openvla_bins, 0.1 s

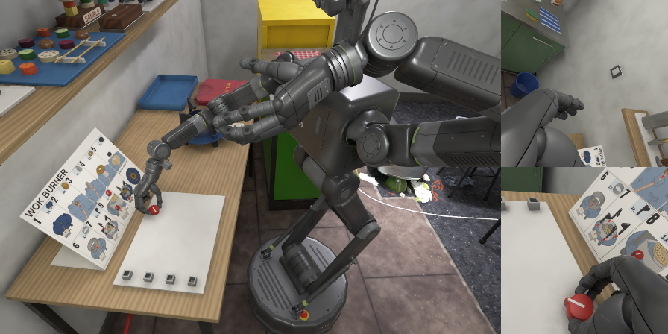R -367 156 1123, 21 86 46, -77 44 -47, 27, tips 15 25 124, 24 68 125, 6 68 125, -10 40 63, -21 39 56. L -23 -112 444, -91 -12 39, 29 -87 40, 96, tips 15 12 123, 21 -106 124, 4 -106 125, -13 -107 122, -28 -104 102. Base. Camera 901, -1 -74 -68

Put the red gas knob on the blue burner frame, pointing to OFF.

131 121 127 127 127 127 32 128 128 128 128 128 128 128 128 128 128 128 127 128 128 127 128 128 128 128 128 128 255 128 128 128 128 128 128 128 128 128 128 128 128 128 128 128 128 128 128
